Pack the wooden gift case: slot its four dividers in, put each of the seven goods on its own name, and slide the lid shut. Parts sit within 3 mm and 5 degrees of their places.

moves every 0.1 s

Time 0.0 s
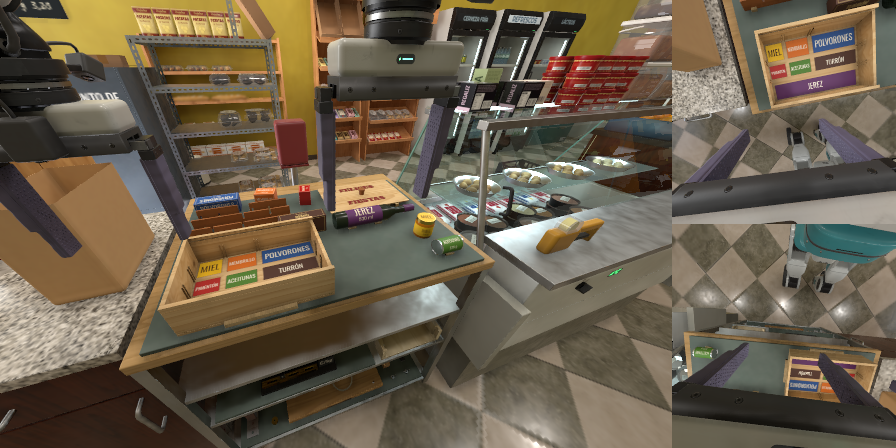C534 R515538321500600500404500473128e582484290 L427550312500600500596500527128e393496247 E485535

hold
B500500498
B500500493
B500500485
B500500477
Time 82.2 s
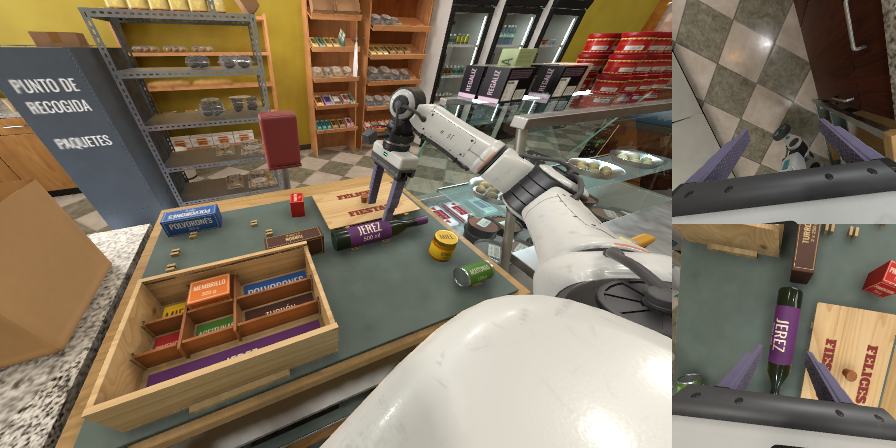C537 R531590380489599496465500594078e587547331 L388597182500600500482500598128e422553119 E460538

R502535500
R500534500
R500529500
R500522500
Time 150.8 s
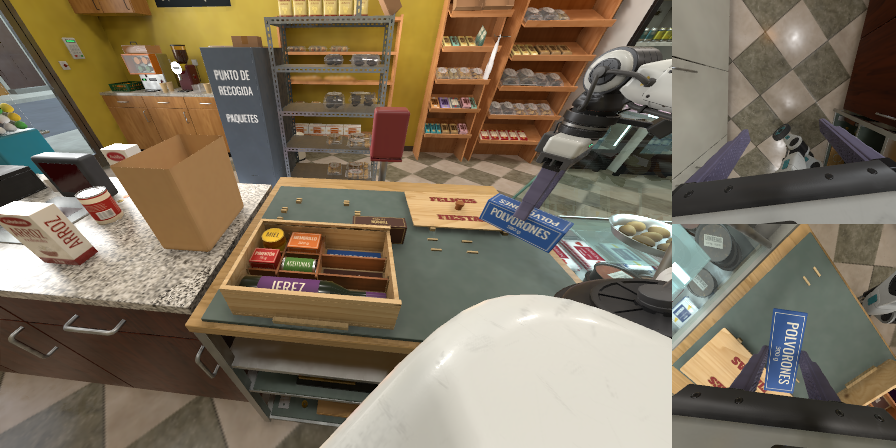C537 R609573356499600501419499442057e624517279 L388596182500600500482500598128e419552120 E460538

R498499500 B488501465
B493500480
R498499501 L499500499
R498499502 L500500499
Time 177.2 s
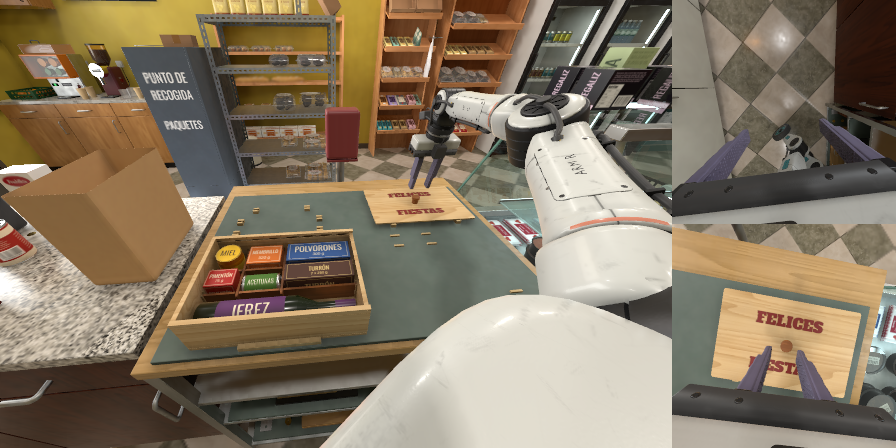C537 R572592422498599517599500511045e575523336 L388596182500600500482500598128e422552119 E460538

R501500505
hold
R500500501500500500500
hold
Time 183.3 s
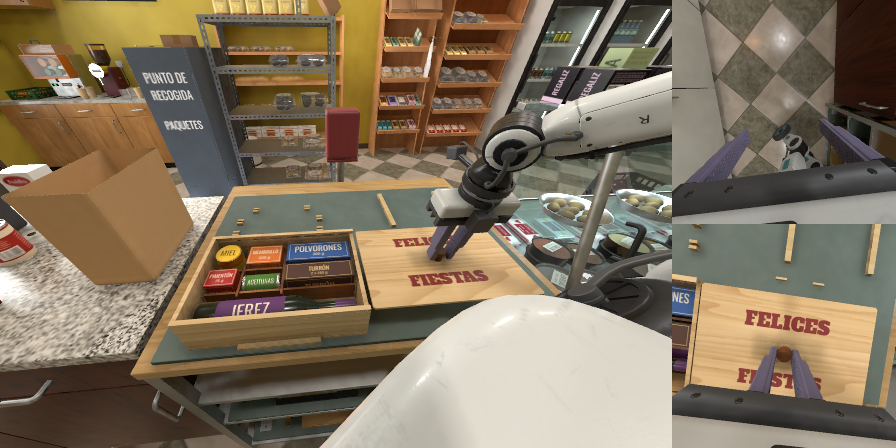C537 R557589338498598519600500509027e608488280 L388596182500600500482500598128e422552119 E460538

R492499499e504508507
R492499499e504507506
Re502505504
hold
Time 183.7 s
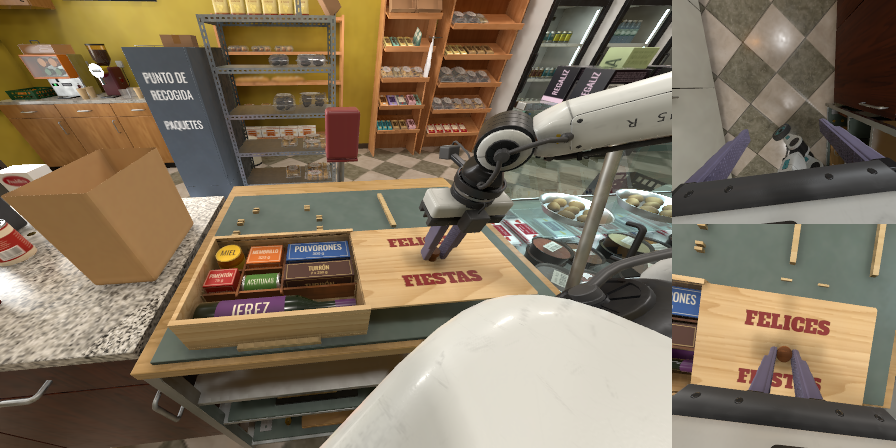C537 R554589338498598519600500509027e609491283 L388596182500600500482500598128e422552119 E460538

hold
R486500498
R472500497
R461500496
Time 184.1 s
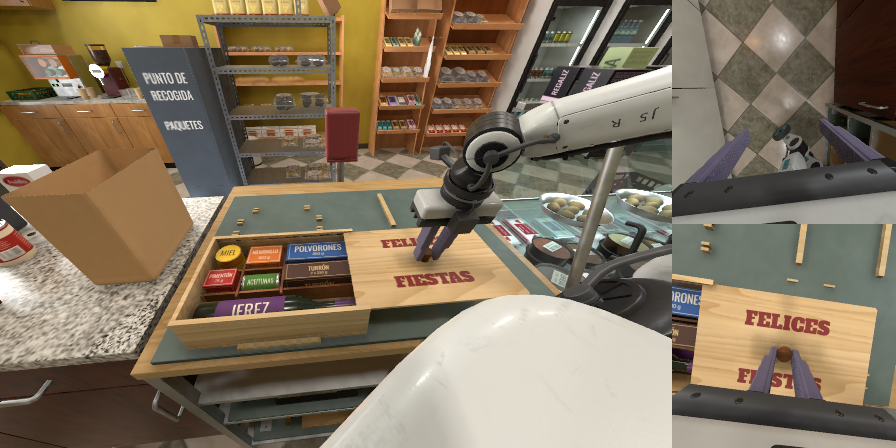C537 R548589337499598519600500509027e607491288 L388596182500600500482500598128e422552119 E460538

R454500496
R449499496e469498545
R446499497e457490540
R444499496
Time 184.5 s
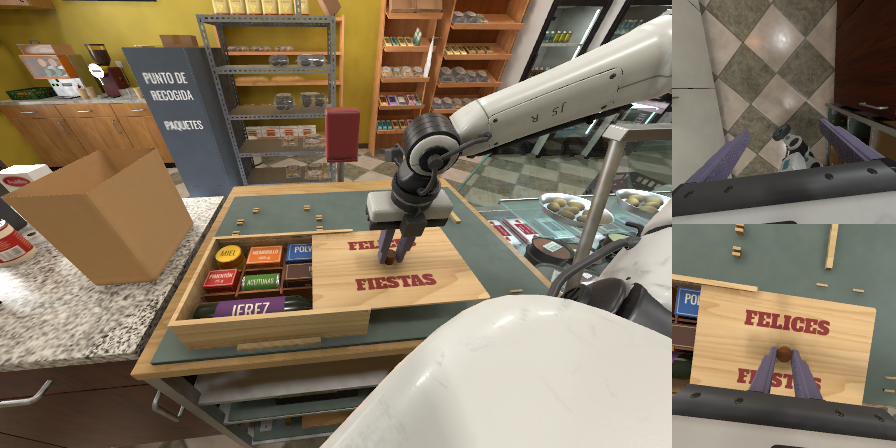C537 R527589335499598519600499508027e593489307 L388596182500600500482500598128e422552119 E460538

R443499495e446488529
R443499495e449498529
R444499496e453508529
R445499496e455512526
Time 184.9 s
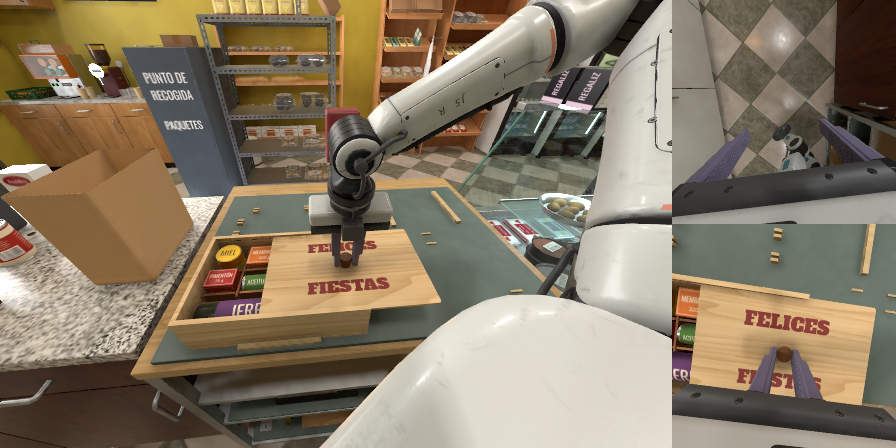C537 R502589333499598519600499508027e569488320 L388596182500600500482500598128e422552119 E460538

R445499495e454515523
R447499495e457518520
R453499496e463521517
R465499497e473518512
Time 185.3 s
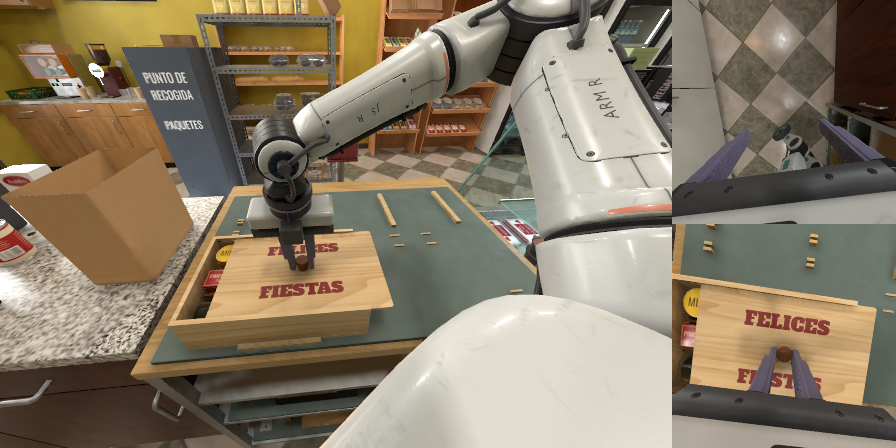C537 R480589331499598519600499508027e550495329 L388596182500600500482500598128e422552119 E460538

R477499498e482511506
R484499499e488511506
R486499499e491514508
Re495510505
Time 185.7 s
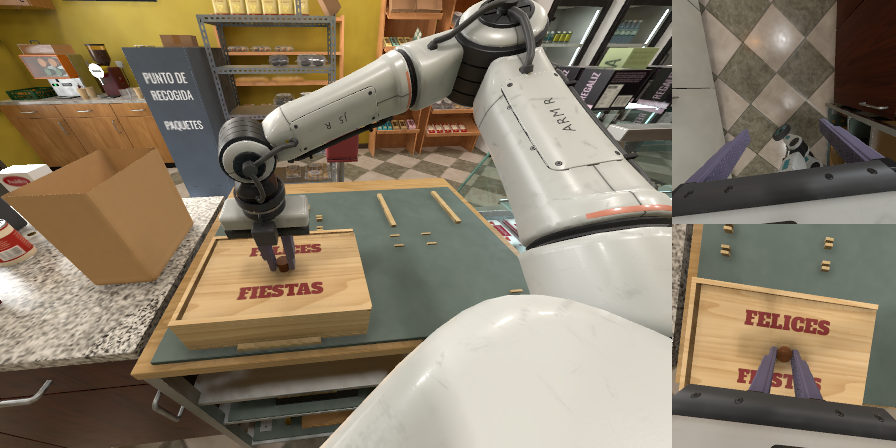C537 R472589330498598519600500509027e543501332 L388596182500600500482500598128e422552119 E460538

R497499500
R499499500
hold
R499500500500500501515
hold
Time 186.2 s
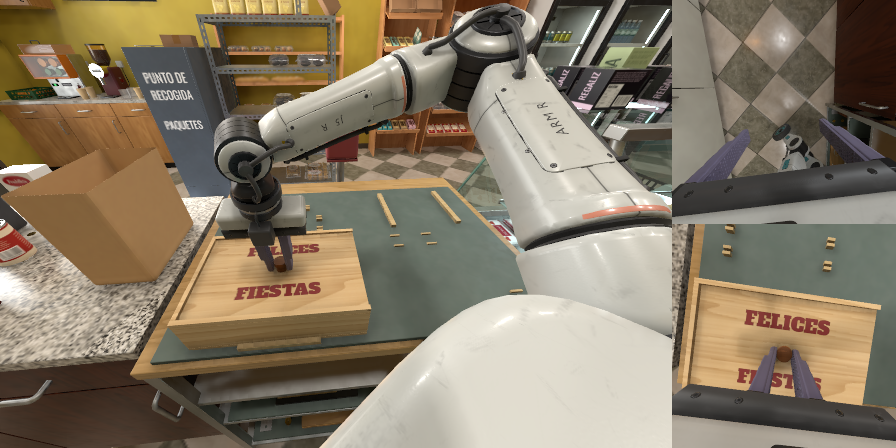C537 R471589330498598519600500508027e543502332 L388596182500600500482500598128e422552119 E460538

hold
hold
hold
hold
R501498500
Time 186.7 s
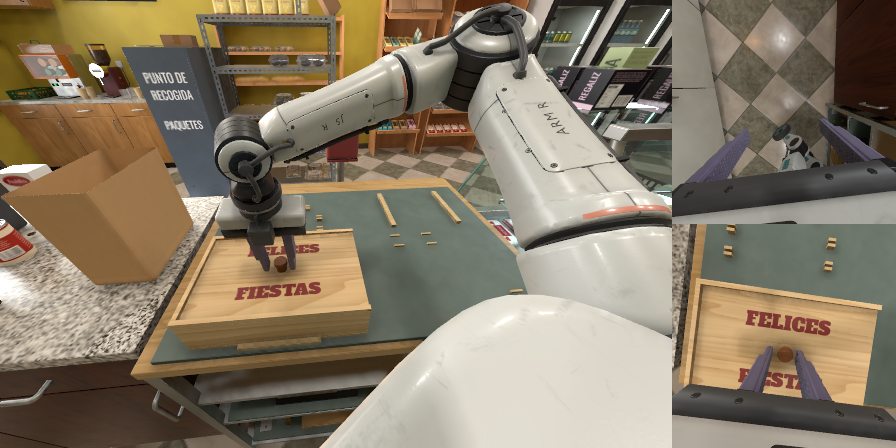C537 R471589330498598519600501508042e543502332 L388596182500600500482500598128e422552119 E460538

R501488500
R501476500
R501463500
R501457500e507487493
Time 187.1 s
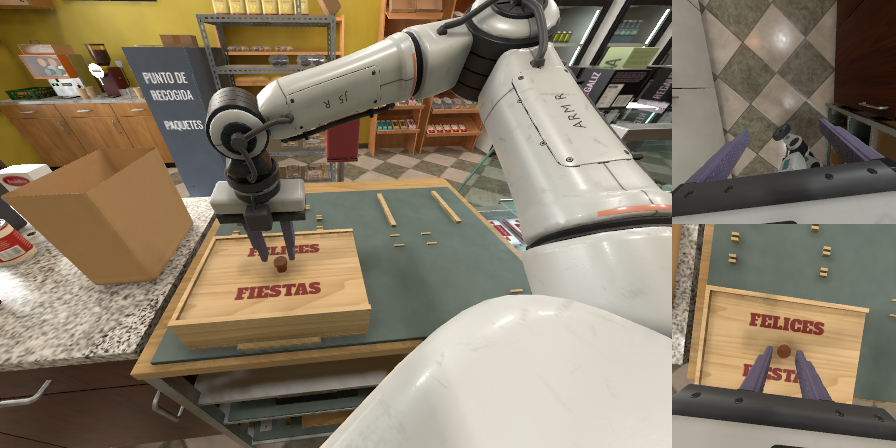C537 R471579330498598519600501508042e545498330 L388596182500600500482500598128e422552119 E460538

R500462500e505490494
R500473500e502492495
R500485500
hold
